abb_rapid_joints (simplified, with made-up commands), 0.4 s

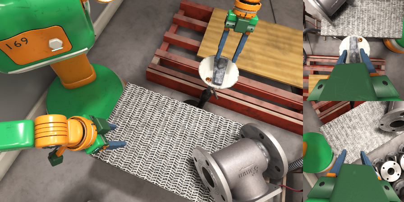R joints 92 9 -104 89 103 -54 -25, 331 91 477, -7 41 -91, 99 17 0, 46. L joints 40 106 -78 58 148 -69 -101, 219 507 486, 32 -25 -92, -61 -79 0, 42. Torso joints 372. Camera 513 120 1036, -39 16 -90, 38 92 0
T_ROB_R: MoveAbsJ [91.9,8.6,-103.9,88.6,102.6,-53.6,-24.7], v10, fine, tool0;
T_ROB_R: g_MoveTo 45.8;
T_ROB_L: MoveAbsJ [39.8,106.3,-78.4,58.2,148.1,-69.4,-100.5], v10, fine, tool0;
T_ROB_L: g_MoveTo 41.8;
Set_torso [372.1];

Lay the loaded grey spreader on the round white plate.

T_ROB_R: MoveAbsJ [91.4,8.5,-104.2,88.4,102.3,-53.2,-24.9], v10, fine, tool0;
T_ROB_L: MoveAbsJ [48.2,106.4,-80.4,48.9,143.5,-79.7,-103.3], v100, fine, tool0;
Set_torso [375.3];
